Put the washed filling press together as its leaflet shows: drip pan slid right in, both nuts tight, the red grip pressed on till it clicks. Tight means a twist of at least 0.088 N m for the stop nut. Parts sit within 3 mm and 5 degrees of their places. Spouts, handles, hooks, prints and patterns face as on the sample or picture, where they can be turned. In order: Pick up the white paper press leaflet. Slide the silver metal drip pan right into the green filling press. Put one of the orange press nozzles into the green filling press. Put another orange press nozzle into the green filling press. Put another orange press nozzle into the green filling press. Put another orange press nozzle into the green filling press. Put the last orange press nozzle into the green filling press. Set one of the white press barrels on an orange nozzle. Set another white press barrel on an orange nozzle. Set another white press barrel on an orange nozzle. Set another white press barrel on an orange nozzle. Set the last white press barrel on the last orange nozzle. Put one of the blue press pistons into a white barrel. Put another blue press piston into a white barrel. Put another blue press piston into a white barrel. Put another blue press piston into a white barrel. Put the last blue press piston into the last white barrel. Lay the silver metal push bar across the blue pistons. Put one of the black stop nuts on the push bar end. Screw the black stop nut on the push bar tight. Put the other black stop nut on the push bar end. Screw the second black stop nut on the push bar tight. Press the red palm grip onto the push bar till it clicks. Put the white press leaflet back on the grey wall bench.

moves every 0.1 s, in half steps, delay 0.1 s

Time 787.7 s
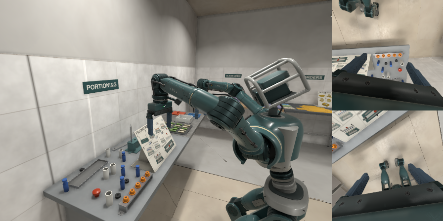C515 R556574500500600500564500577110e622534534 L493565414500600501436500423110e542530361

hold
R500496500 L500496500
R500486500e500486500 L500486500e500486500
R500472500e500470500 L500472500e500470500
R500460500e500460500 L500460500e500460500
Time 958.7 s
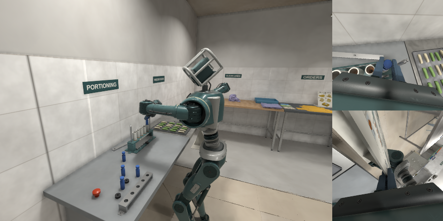C515 R585614613512568428580450467003e635539620 L452609594450573547568500573021e466559496

L500512500
L500512500
L500512500
L500512500
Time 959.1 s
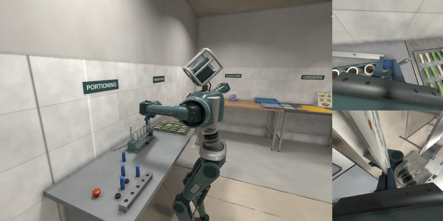C515 R585614613512568428580450467003e635539620 L453611594450573546568500573021e466560496

L500512500
L500514500
L500514500
L500512500
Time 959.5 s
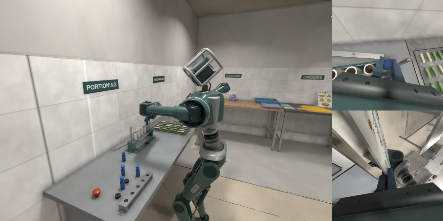C515 R585614613512568428580450467003e635539620 L453613594450573546568500573021e466562496

L500512500
L500512500
L500512500
L500512500
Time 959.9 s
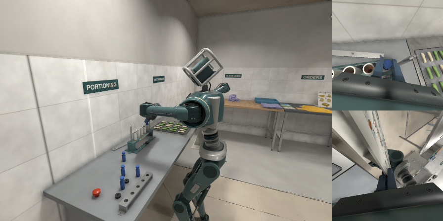C515 R585614613512568428580450467003e635539620 L453616594450573546568500573021e466563496

L500512500
L500512500
L500512500
L500512500
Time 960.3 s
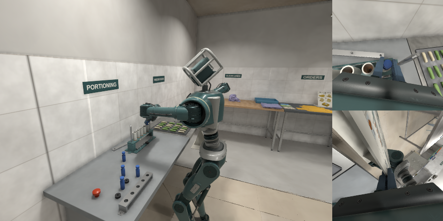C515 R585614613512568428580450467003e635539620 L453618594450573546568500573021e466565496

L500512500
L500516500
L500520500
L500502500
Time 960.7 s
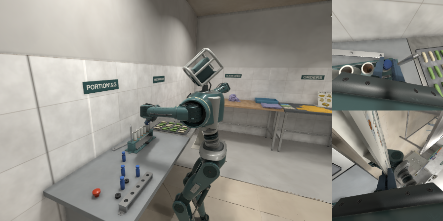C515 R585614613512568428580450467003e635539620 L453619594449572547568500573021e466565496

hold
hold
hold
hold
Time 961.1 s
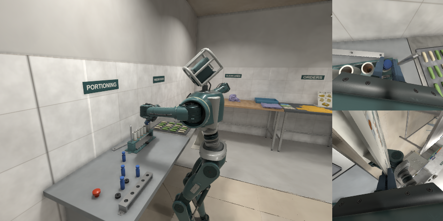C515 R585614613512568428580450467003e635540620 L453619594450573546568500573021e466565496

hold
L498502500500500500510
hold
hold
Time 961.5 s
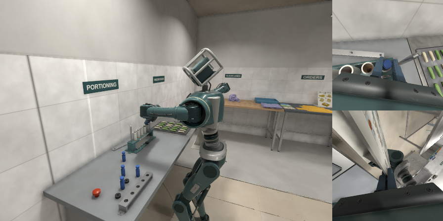C515 R585614613512568428580450467003e635539620 L453619594450573546568500573031e466565496

hold
L500494500
L502488498
L506478494
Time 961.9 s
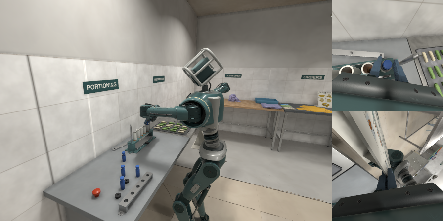C515 R585614613512568428580450467003e635539620 L453618594450573546568500573031e466564496

L508466492
L512456490
L520448489
L528444487500500500511
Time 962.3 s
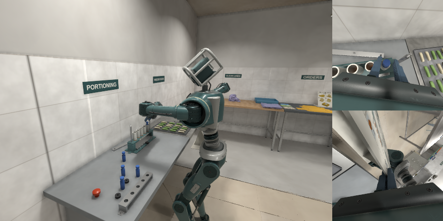C515 R585614613512568428580450467003e635539620 L456609592450573547568500573031e465559494

L532442485
L534448487
L526464491
L516480494
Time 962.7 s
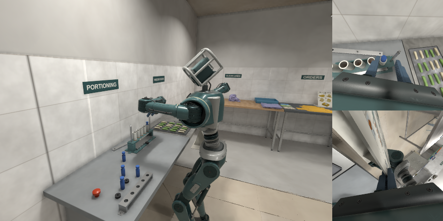C515 R585614613512568428580450467003e635539620 L462598589450573547568500573042e465553493

L506492498
hold
hold
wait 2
B500497500
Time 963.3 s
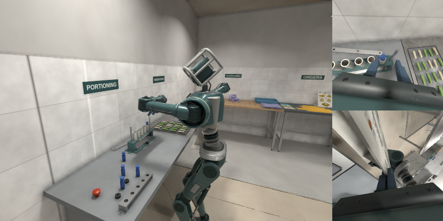C515 R585614613512568428580450467003e635539620 L463597589450573547568500573042e465553493

B501491500
B501483499
B501476499
L502500502 B502471499
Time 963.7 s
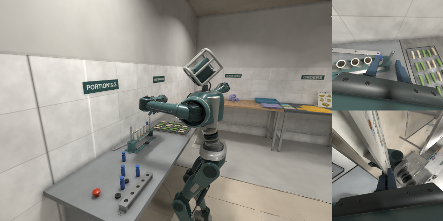C515 R587614619512568428580450466003e637539626 L465597595450573547568500573042e467553499

B502469499
B502469499
B502472499
B502477499
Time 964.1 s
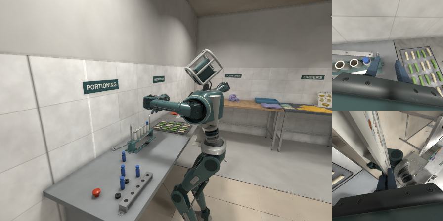C515 R592614632512568428580450466003e642539639 L470597608450573547568500573042e471553512

B501484499
B500492500
hold
hold
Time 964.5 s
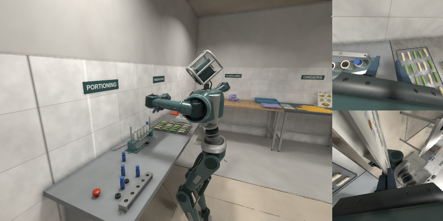C515 R594614636512568428580450466003e644539643 L472597613450573547569500573042e473553516

hold
hold
L500500498
L496502486500496500500
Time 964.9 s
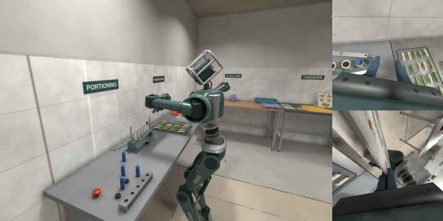C515 R594614636512568428580450466003e644539643 L472597612450573547569500573042e473553516

L491506470500490500500
L485512442498480498500
L478516416498472496500
L472518397498468496500
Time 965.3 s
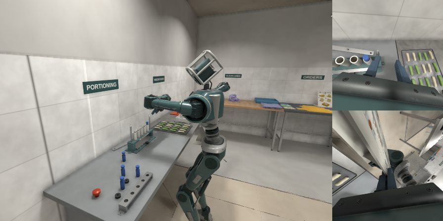C515 R594614636512568428580450466003e644539643 L469599603446574541560500580042e471553512

L470522389498464498500
L468524387498462498500
L464524387498462496500
L462524389498462496500
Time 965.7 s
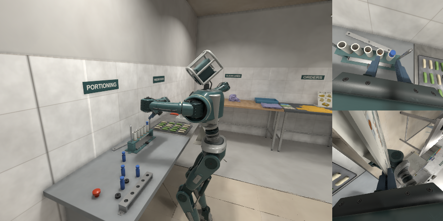C515 R594614636512568428580450466003e644539643 L462604576438575523534499594042e467556495

L462526389498462496500
L460526391498464496500
L458526391498464496500e504506424
L456528391498462496500
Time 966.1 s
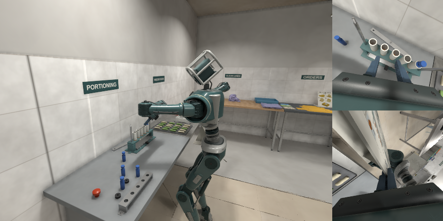C515 R594614636512568428580450466003e644539643 L453610553437577505508499600042e467558478

L456528393498462496500
L454528397500464496500
L452530399500464496500
L450532399500464496500
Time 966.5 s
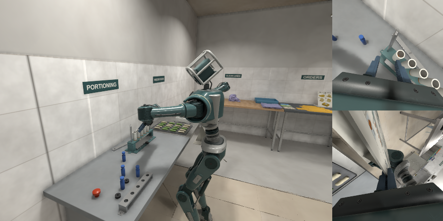C515 R594614636512568428580450466003e644539643 L443616530440579488480500598042e470561463

L448532401500462496500
L446534403500462498500
L446538409500464498500e517506462
L448542419502466498500e513504474
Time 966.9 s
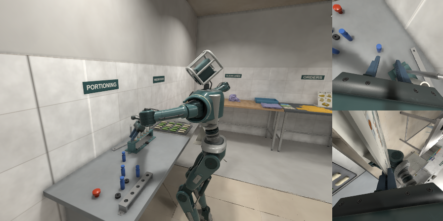C515 R594614636512568428580450466003e644539643 L431624509448581473454500589042e474563452

L451542433502470498500
L467538457500480498500
L482528480500490500500
L494514496
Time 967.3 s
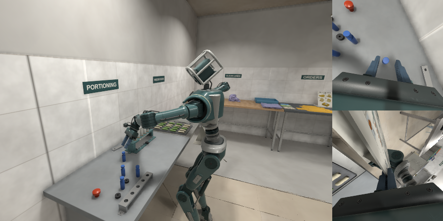C515 R593614636512568428580450466003e644539643 L424632499454582465440500580042e475566451

L500506500
hold
hold
L496510498
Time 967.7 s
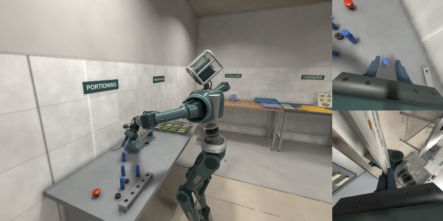C515 R594614636512568428580450466003e644539643 L424633499454582465440500580042e475566451

L494524494
L494538492500500498500
L494542494
L494538496
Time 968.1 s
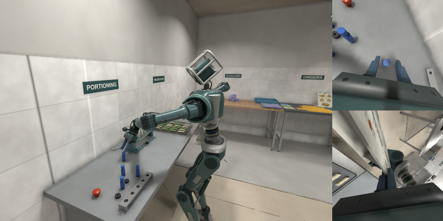C515 R594614636512568428580450466003e644539643 L423640498455582465440500580042e475569452

L496530498
L498516498
hold
hold
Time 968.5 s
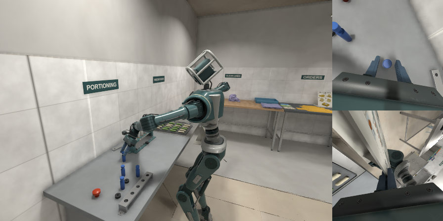C515 R594614636512568428580450466003e644539643 L422644497455582465440500580042e475570452

L500500500500500500475
hold
hold
hold
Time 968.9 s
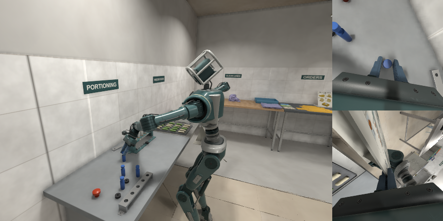C515 R594614636512568428580450466003e644539643 L422644497455582465440500580026e475570452

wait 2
L500498500500500500495
L500488500
L502476500500502500500
L508466504500506500500
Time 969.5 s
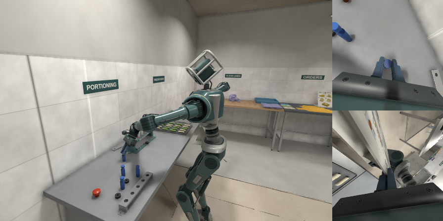C515 R594614636512568428580450466003e644539643 L422642497455582466440500580021e475569452

L516458510500510500500
L529448527500516500500
L543444547500524500500
L551444563500530500500
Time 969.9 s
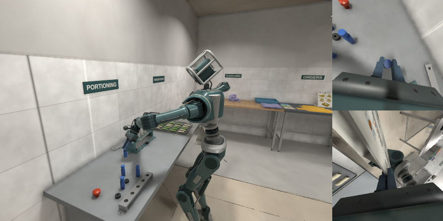C515 R594614636512568428580450466003e644539643 L427632501451582470448500586021e476566449

L552446573500530500500e488476520
L548448579500530500500
L544450583500532498500
L542452589500532498500
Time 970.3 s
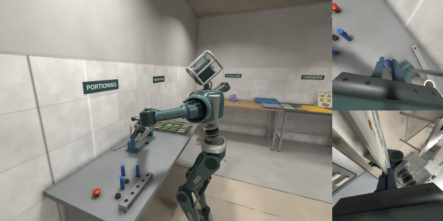C515 R594614636512568428580450466003e644540642 L437622515446582481467500594021e474562452

L538456591500532500500
L532456595500530500500
L530460597502530500500
L526462599502532500500
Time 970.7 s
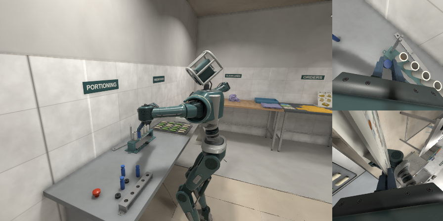C515 R594614636512568428580450466003e644540642 L446611537443582495492500600021e468558467

L520464600500532500500e489474570
L516466602500532500500
L510470604500532500500
L504478604502530500500
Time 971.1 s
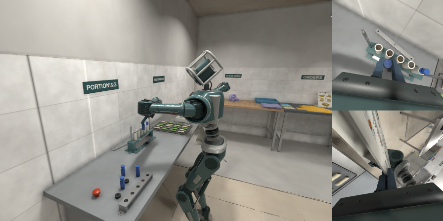C515 R594614636512568428580450466003e644540642 L450603559444582509517501599021e466553483

L496484600502530500500
L488498582502526500500
L483510558502520500500
L485520530500512500500
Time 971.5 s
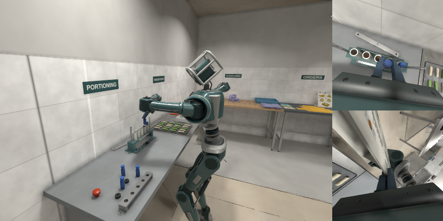C515 R594614636512568428580450466003e644540642 L449601577447582519534500594021e467553492

L492522510
L498514502
hold
hold
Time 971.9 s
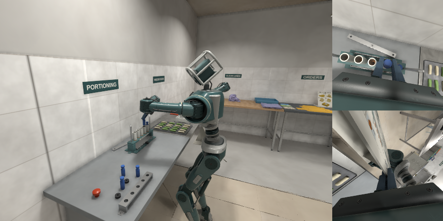C515 R594614636512568428580450466003e644540642 L447604582448582522539500592021e467555495

hold
L500504500
L500508500
L502510500
L502510500
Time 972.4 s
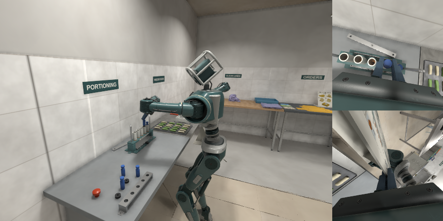C515 R594614636512568428580450466003e644540642 L447605582448582522539500592021e467556495

L502512500
L500512500
L500510500
L500510500
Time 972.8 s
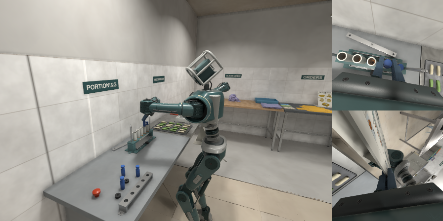C515 R594614636512568428580450466003e644540642 L448608582448582522539500592021e467557495

L500512500
L500514500
L500516500
L502518500
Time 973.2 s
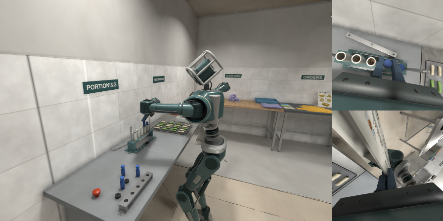C515 R594614636512568428580450466003e644540642 L448609582447582522539500592021e467558495

L502518500
L500518500
L500518500
L502518500
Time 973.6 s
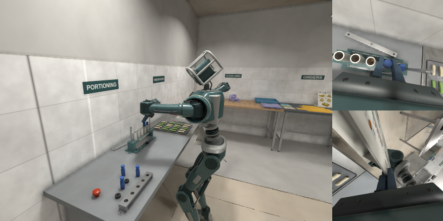C515 R594614636512568428580450466003e644540642 L448611582447582522539500592021e467559495

L502520500
L500520500
L500518500
L502516500
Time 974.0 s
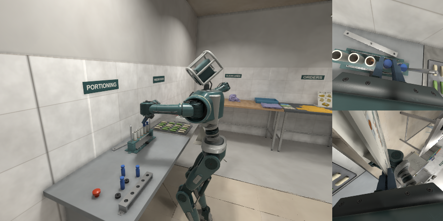C515 R594614636512568428580450466003e644540642 L448614582447582522539500592021e467560495

L502518500
L500518500
L500518500
L502518500
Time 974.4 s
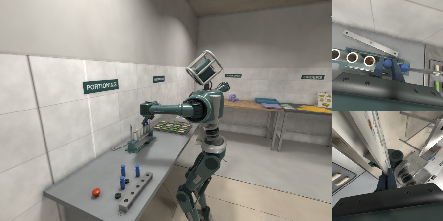C515 R594614636512568428580450466003e644540642 L448616582447582522539500592021e467562496

L502520500
L500518500
L500518498
L500518498
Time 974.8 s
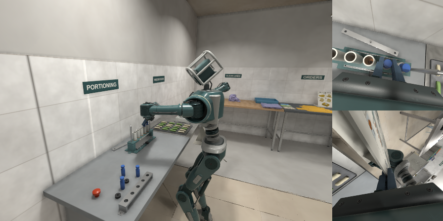C515 R594614636512568428580450466003e644540642 L448619582447582522539500592021e467563496

L500520498
L500524500
L500502500500500498500
hold
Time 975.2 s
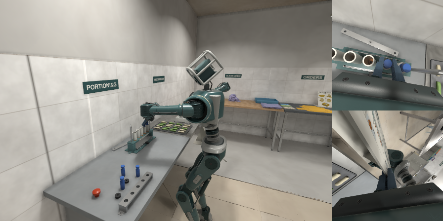C515 R594614636512568428580450466003e644540642 L448619582446581523539500592021e467563496

hold
hold
hold
hold
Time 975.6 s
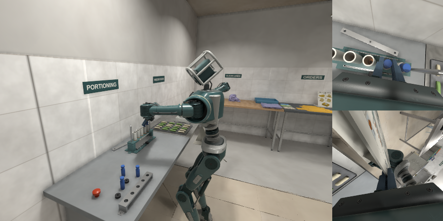C515 R594614636512568428580450466003e644540642 L448619582447582523539500592021e467563496

L500502498500500500510
hold
hold
hold
L500494500
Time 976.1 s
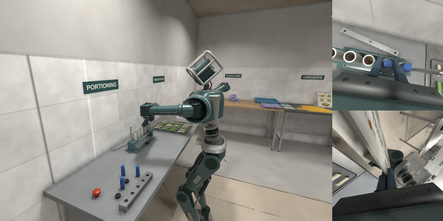C515 R594614636512568428580450466003e644540642 L448619582447582523539500592031e467563495

L504484498
L506470494
L508458488500496500500
L507460472500490500500
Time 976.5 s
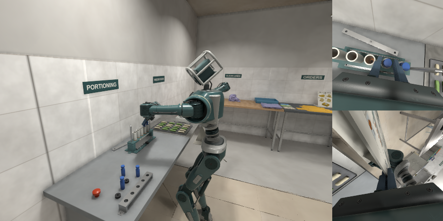C515 R594614636512568428580450466003e644540642 L449615581447582523539500592031e467561494

L501472446500484500500
L494484420498476500511
L488494402498470498500
L484502394500468500500
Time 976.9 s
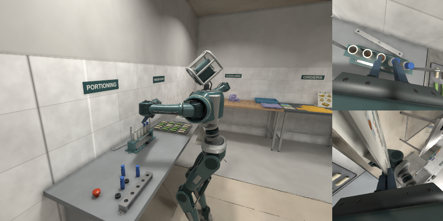C515 R594614636512568428580450466003e644540642 L449609570445582516528500596036e466558487

L482506392500468500500
L482510392500468500500
L480512392498466500500e512500428
L480514392498466500500e518498428
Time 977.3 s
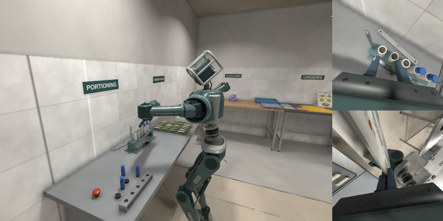C515 R594614636512568428580450466003e644540642 L445611544443582501502499600042e468559467

L480512394500468500500
L482514394500468500500
L482518392498468500500
L480518392498468500500
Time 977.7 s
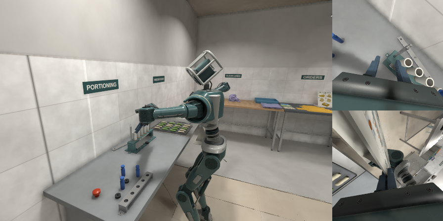C515 R594614636512568428580450466003e644540642 L441613521444582487477500597042e474560451

L480518394500466500500
L482520396500466500500
L482522396498468500500
L482524396498468500500
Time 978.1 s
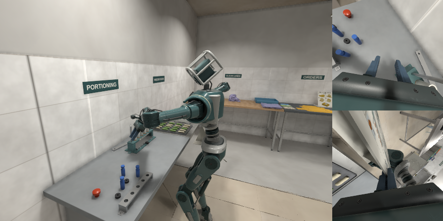C515 R594614636512568428580450466003e644540642 L437617500448582475457500590042e480561441

L482526396500468500500
L484526396500468500500
L488530398500468500500
L492532406500470500500
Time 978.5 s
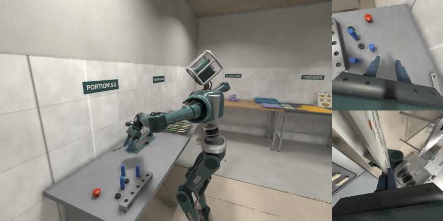C515 R594614636512568428580450466003e644540642 L433623478456582463436500577042e489563431

L498534420498474500500
L503532442498480500500
L503528468500488500500
L502520488e500494498
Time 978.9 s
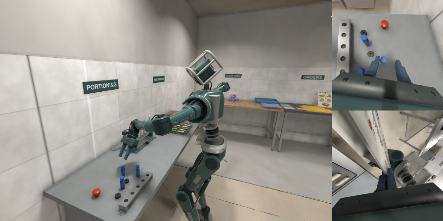C515 R594614636512568428580450466003e644540642 L433631459465582455422501562042e494564426

L502510496e498496502
hold
L500500500
hold
